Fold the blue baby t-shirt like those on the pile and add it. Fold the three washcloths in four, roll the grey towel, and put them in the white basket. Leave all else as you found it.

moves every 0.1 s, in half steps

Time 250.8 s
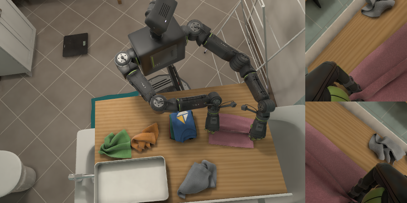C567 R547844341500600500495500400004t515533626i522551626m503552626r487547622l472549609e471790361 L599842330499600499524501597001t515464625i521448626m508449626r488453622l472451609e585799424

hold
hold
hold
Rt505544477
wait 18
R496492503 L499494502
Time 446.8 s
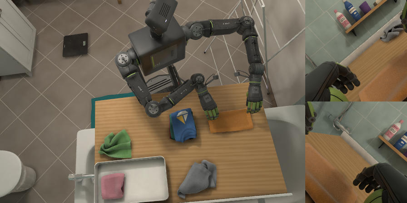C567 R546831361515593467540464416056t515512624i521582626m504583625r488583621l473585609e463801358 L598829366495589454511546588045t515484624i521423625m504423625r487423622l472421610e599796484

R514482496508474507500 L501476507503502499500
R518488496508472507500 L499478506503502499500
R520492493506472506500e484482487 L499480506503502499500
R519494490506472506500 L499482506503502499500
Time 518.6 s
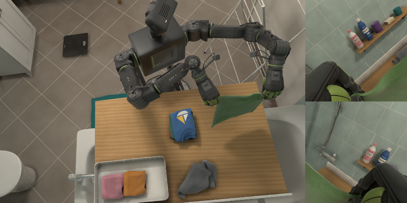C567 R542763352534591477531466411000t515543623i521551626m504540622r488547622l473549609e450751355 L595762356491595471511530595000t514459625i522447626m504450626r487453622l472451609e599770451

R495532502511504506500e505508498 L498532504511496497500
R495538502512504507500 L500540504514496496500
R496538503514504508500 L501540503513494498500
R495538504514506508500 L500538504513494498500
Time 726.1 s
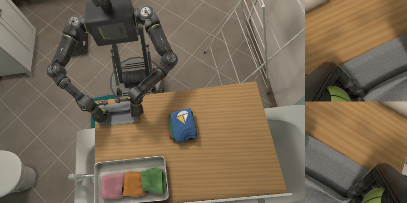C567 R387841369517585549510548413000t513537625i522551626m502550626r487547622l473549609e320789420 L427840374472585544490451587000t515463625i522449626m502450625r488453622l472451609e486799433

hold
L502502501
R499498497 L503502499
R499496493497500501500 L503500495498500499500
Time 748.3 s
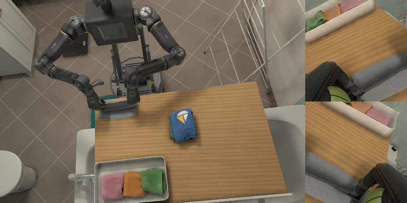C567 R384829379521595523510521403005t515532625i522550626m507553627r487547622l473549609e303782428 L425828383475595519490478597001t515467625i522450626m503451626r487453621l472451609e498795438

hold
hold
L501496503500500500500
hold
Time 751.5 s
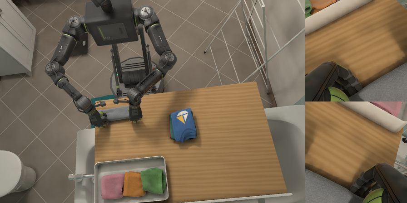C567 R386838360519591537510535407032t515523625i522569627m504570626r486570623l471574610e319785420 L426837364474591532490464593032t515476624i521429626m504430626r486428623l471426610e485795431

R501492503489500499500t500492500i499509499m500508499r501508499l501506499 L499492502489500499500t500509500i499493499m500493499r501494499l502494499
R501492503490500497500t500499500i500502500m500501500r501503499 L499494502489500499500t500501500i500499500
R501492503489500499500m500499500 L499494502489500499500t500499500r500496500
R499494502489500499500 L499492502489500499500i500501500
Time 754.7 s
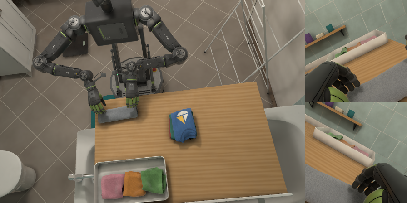C567 R384833376528589465513460409042t515519624i521575625m504576626r488576621l472578609e293794437 L423831381483589458487540591041t515481625i521425625m504425625r488424622l473422609e502805444

R501532503 L501532503494500499500
R500528500 L502528501e502510505
R500522500 L502524501
R502518501 L500516500
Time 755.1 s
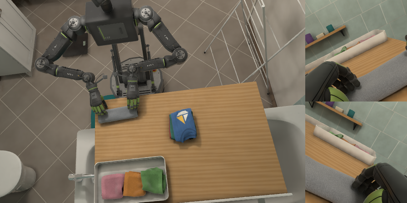C567 R384839376528588462513458410042t515518624i521575625m504576626r488576621l472578609e293799438 L423838381483588456487543589042t515481625i521425625m504425625r488424622l473422609e502808446

R502508501 L499508502
hold
R499498502
hold
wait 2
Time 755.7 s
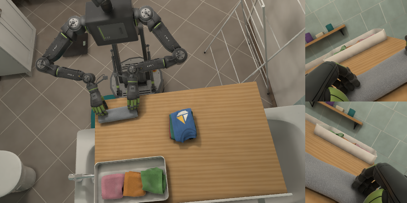C567 R384841376528588463513458410042t515518624i521575625m504576626r488576621l472578609e294799438 L423839381483588456487543590042t515481625i521425625m504425625r488424622l473422609e502809446

R500498500 L501500498
R501500498
hold
R499498502
hold
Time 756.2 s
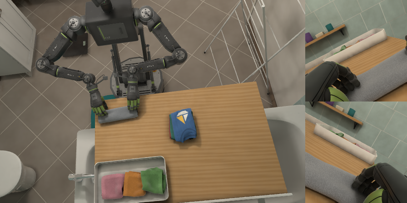C567 R384841375528588463513458410042t515518624i521575625m504576626r488576621l472578609e294800438 L423840381483588456487543590042t515481625i521425625m504425625r488424622l473422609e502809446

hold
hold
R502498501498500499500t500504500i500495500m500494499r500495500l500494500 L502498501498500499500t500494500i500505500m500505500r500505500l500506500
R500498500496500500500 L502498501496500500500
R500498500496500500500t500504500i500495500m500495500r500495500l500495500 L500498500496500500500t500494500i500505500m500505500r500505500l500505500
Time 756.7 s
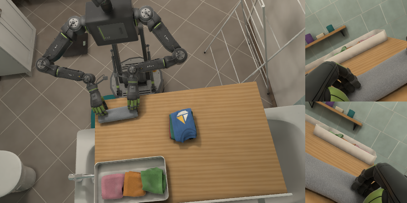C567 R384841375529588461513457411036t515521624i521572625m504571625r488572621l472574609e294800439 L423840380484587454487544589034t515477625i521428625m504428625r488428622l473427609e502809446

R500496500496500500500t500503500i500495500m500496500r500495500l500495500 L500498500496500500500t500494500i500505500m500505500r500506500l500505500
R500498500496500500500t500503500i500495500m500496500r500495500l500495500 Lt500495500i500505500m500505500r500506500l500505500
R500498500496500500500t500503500i500495500m500495500r500495500l500495500 L502498501496500498500t500495500i500505500m500505500r500506500l500505500
R502498501496500500500t500503500i500495500m500496500r500495500l500495500 L501496498496500500500t500495500i500505500m500505500r500506500l500505500
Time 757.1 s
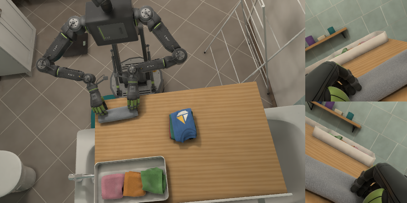C567 R384841374529586458513453412026t516525624i521565625m504566625r488566621l472567609e293801439 L423840380484586452487547588021t515470625i521435625m504435625r488435622l472433609e502810446

R502498501496500500500t500504500i500495500m500496500r500495500l500495500e501498498 L500498500496500500500t500494500i500505500m500505500r500506500l500505500
R502498501496500498500i500495500m500495500r500495500l500495500 L502498501496500500500t500494500i500505500m500505500r500506500l500505500
R501496498494500499500t499504500i500495500r500495500l500495500 L502498501496500500500t500494500i500505500m500505500r500506499l500505500
Rt499504500i500495500m500495500r500495500l500495500 L500498500496500500500t500494500i500505500m500505500r500506499l500505500
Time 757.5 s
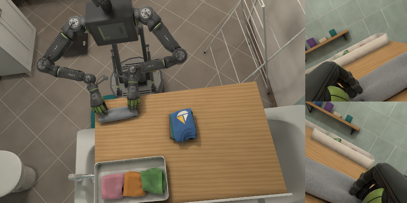C567 R384841374529584455512450414016t515529624i521559626m504561625r488560622l472561609e293801439 L424839379484584449488550586009t515464625i521441626m504440626r488442622l472440609e502811447

R500498500496500500500t500504500i500495500m500495500r500495500l501495500 L500498500496500500500t500493499i500506500m500506500r500506499l500505500
Rt500505500i500494500m500495500r500495500l501495500 L500498500496500500500t500492499i500506500m500506500r500505500l500505500
R500498500496500498500t500505500i500494500m500495500r500495500l500495500 L502498501496500500500t500491499i500507500m500507499r500505500l500505500
R502498501496500500500t500506500i500493499m500494499r500494500l500495500 L501498503496500498500t500495499i500507499m500508499r500505500l500505500
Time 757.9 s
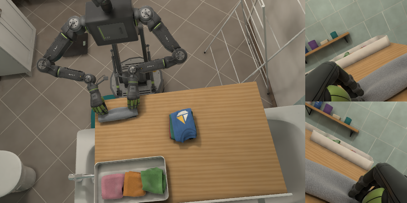C567 R384840373530583453512448416008t515532625i521554626m504556626r487554622l472554609e293802439 L424839379485583446488552584003t515463626i521446627m504444627r487448622l472446609e502811447

R501500503496500500500t500507499i500492498m500493499r500494500l500495500 L499498502496500498500t500496498i500508498m500508498r500506500l500505500
R501500503496500500500t500507499m500494499r500494499l500495500 L499498502496500500500t501480493i499511496m501507496l501504500
R499498502496500500500t500503499m500494499 L501500503496500500500t503464485i498517493m501510494
R499498502496500500500t500510497i499495498m500497498 L501500503496500500500t505453476i498522489m501513493
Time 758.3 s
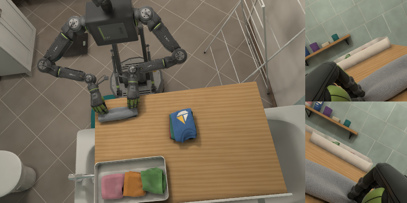C567 R384840373530581450512445417004t516532625i522551626m504551626r487548622l472549609e293803440 L423839379485581444488555583000t517462626i525449626m504446626r487452622l473450609e502812447

R499498502496500498500t502526491i498487495m501494497 L501500503496500500500m501513493l500501500
Rt504539482i497480490m501491494 Lt504454476i494522489m502514493
Rt505541479i497477489m501488494 Li496524488
Rt505541478 L500498500
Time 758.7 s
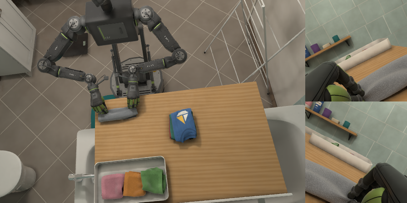C567 R384840373531581449512444418001t516535625i522551626m502551625r487548622l472549609e293804440 L423839379485580442488556582000t517460626i522447626m508446627r487452622l472451609e502813448

hold
Rt505541478i497476488m503488494r500499500
L502498501502500501500
R500490500508500502500t505542478 L503490499509500500500
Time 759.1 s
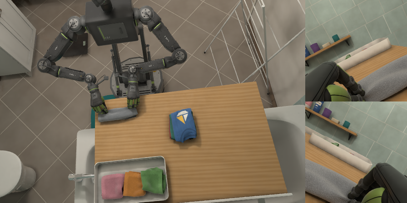C567 R384840373531581449512444418000t516535625i521550626m501550626r487548622l472549609e293804440 L423839379485581443488556582000t517460626i523447626m508446627r487452622l472451609e502812448

R501482498517502502500 L502482496517502502500
R499476497521502502500 L501476494521502502500e503466486
R499476497521500502500 L503476495521500502500e501466485
R499476497521500502500 L502476496521502502500e500468487
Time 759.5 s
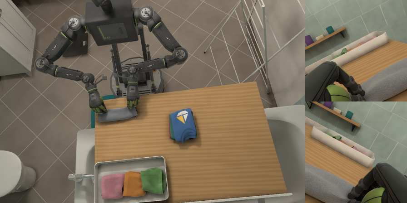C567 R384836373528589463512459410000t516536625i521551626m502550626r487547622l472549609e294797438 L424835378483589457488541590000t517460626i523447626m509446627r487453622l472451609e502806445

R501478498520502504500 L502478496520502502500e501472489
R502484501512502502500 L503484499511500501500
R501492503504500500500
hold
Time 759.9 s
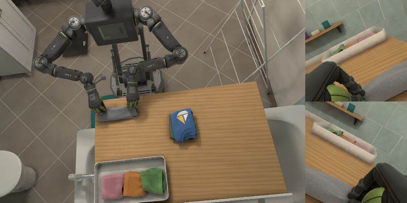C567 R384834373527592470512466407000t515536625i521551626m502550625r487547622l472549609e295793436 L424833378482591464488534593000t517460626i523447626m509446627r487453622l472451609e502803444

hold
R503482499504500500500 L502482496504502500500
R503466495508500502500 L504466493509502500500
R503460495508502502500 L505460491511502501500
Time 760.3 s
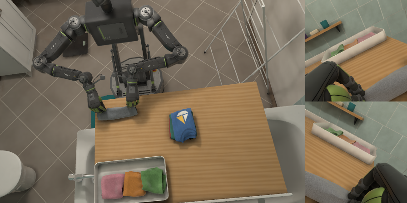C567 R384830372526593473512469406000t515536625i521551626m502550625r487547622l472549609e295790435 L424829377481593467489531594000t517460626i523447626m509446627r487453622l472451609e502800443

R505460496509502500500 L504460493511502501500
R503460495511502501500e508464489 L504460493509500500500
R503460495511500501500 L504462493509500500500
R503460495511500501500 L505462491511502501500e496470491
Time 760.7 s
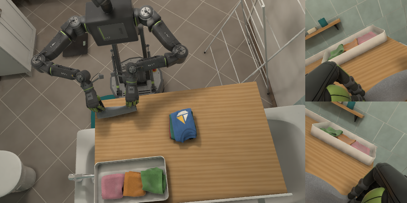C567 R385822371526595481511477403000t515536625i521550626m502550625r487547622l472549609e297784433 L425820375480595475489523597000t517460626i523447626m509446627r487453622l472451609e502795441

R503462495508502502500 L504462493509502500500e501466494
R501476498 L504476497e496484495
R500492500502500501500 L502492501502500501500e496500498
hold
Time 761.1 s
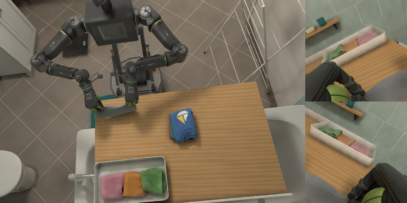C567 R385818370524596483511480402000t515536625i521550626m502550625r487547622l472549609e298780431 L425817374479596479490519598000t517460626i523447626m509446627r487453622l472451609e501791440

R501498503
hold
hold
hold
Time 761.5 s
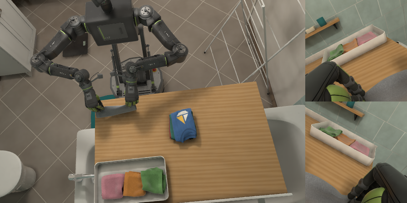C567 R385818370524596483511480403000t515536625i521550626m502550625r487547622l472549609e298780431 L425816374479595479490520598000t517460626i523448626m509446627r487453622l472451609e501791440

hold
hold
hold
hold
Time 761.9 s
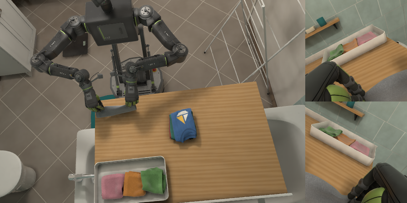C567 R385818370524596483511480403000t515536625i521550626m502550625r487547622l472549609e298780431 L425817374479595479490519598000t517460626i523448626m509446627r487453622l472451609e501791440

hold
hold
R505478491 L506478489
R510458478500502500500 L512460474500502500500
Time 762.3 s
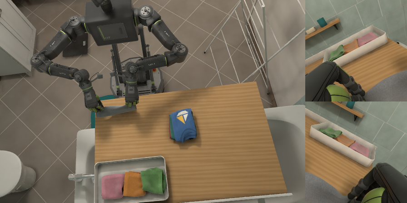C567 R385815368524596483511480403000t515536625i521550626m502550625r487547622l472549609e299779431 L426814372479595479490520598000t517460626i523448626m509446627r487453622l472451609e501790440

R512450473 L513452471
R514452474 L513452471
R512456473500502500500 L514454469498502499500
R512460470 L513462468
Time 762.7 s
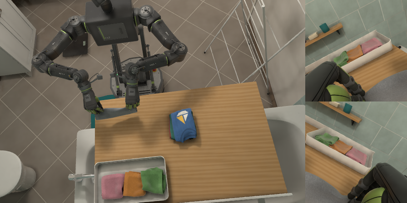C567 R388806363524596483509481402000t515536625i521550626m502550625r487547622l472549609e304775428 L429805366479595479491520598000t517460626i523448626m509446627r487453622l472451609e500786438

R510468465 L511468463
R510474460 L511476458e487484491
R509482457 L510482456e483484489
R509484455498502499500 L510486453500500500500
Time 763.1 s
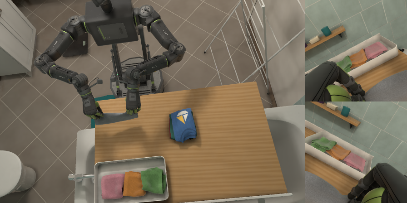C567 R391801352524596483509481402000t515536625i521550626m502550625r487547622l472549609e310773424 L431800355479595479491520598000t517460626i523447626m509446627r487453622l472451609e497782436

R510486453 L510488453
R510486453 L512486452
R511486454 L510486453498502499500
R509486457 L509488457
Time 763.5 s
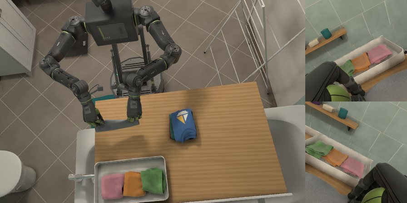C567 R393798341524596483508481402000t515536625i521550626m502550625r487547622l472549609e318772421 L434797344479596479493519598000t517460626i523447626m509446627r487453622l472451609e492780433

R504490475 L507492474
hold
hold
L500496504
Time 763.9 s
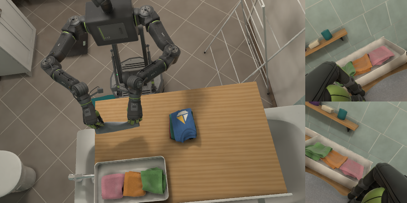C567 R393798339524595483508480402000t515536625i521550626m502550625r487547622l472549609e321772420 L434797342479595479493520598000t517460626i523447626m509446627r487453622l472451609e490780432

hold
hold
hold
hold
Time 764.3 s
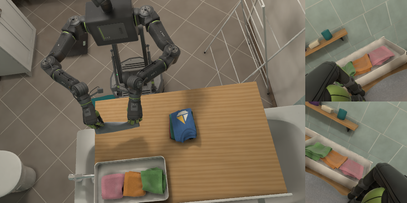C567 R393798339524595483508480402000t515536625i521550626m502550625r487547622l472549609e321772420 L434797342479595479493520598000t517460626i523447626m509446627r487453622l472451609e490780432

hold
hold
B501500500
B506500500
